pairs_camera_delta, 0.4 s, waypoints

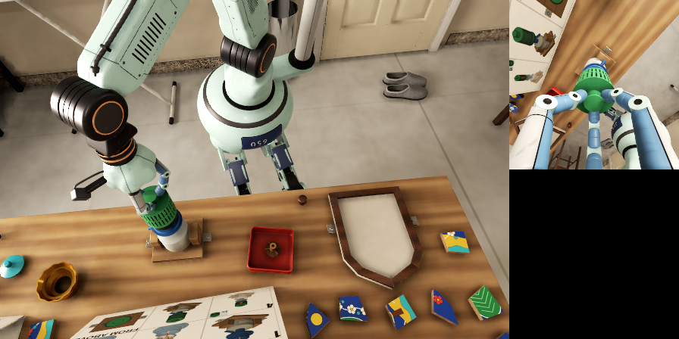R -212 55 659, 6 56 83, -18 -81 56, 23, tips 0 -20 146, 17 10 146, -16 9 146. Base. Camera 810, -6 -55 -83

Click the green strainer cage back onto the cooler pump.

position x=+0 y=+4 z=+7 rotation rx=+0.0 ry=-0.4 rz=-0.8 grip=-15 thumb thumb_x=+0 thumb_y=+18 thumb_z=-9 index index_x=-23 index_y=-13 index_z=-14 middle middle_x=+22 middle_y=-13 middle_z=-14 | base forward=+0 left=+0 turn_left=+0.0
